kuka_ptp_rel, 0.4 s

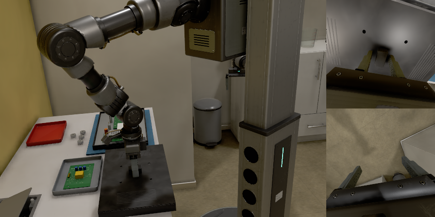R joints 11 10 27 86 20 -101 0, 425 -503 24, 0 0 -100, 74 68 0, 110. L joints 40 83 -124 127 -8 -41 -24, 105 450 43, 0 0 -100, 84 -55 0, 44. Torso joints 831. Base. Camera -717 955 645, 73 -57 -37, -63 -77 -6

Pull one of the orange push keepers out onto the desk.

R: PTP_REL {A1 0.05, A2 0.01, A3 0.02, A4 -0.12, A5 -0.01, A6 0.05, A7 -0.01}
L: PTP_REL {A1 4.78, A2 5.03, A3 4.08, A4 6.49, A5 -12.12, A6 -1.00, A7 5.69}
